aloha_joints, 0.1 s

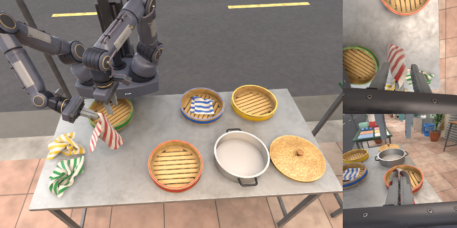R joints 18 33 16 114 71 47 37, 467 -34 1069, 24 93 -29, 97 -25 2, 2. L joints -35 34 -11 77 -12 79 101, 486 50 1137, 0 0 -100, 96 -29 1, 40. Torso joints 566. Base. Camera 1113 254 1796, -65 3 -76, 7 100 -2
[-0.612, 0.586, -0.197, 1.336, -0.212, 1.378, 1.769, 0.37, 0.315, 0.570, 0.284, 1.994, 1.239, 0.819, 0.654, 0.02, 0.566, 0.000, 0.000, 0.000]

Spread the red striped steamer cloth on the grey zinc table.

[-0.612, 0.585, -0.197, 1.337, -0.212, 1.378, 1.769, 0.37, 0.315, 0.570, 0.284, 1.994, 1.238, 0.820, 0.654, 0.00, 0.566, 0.000, 0.000, 0.000]
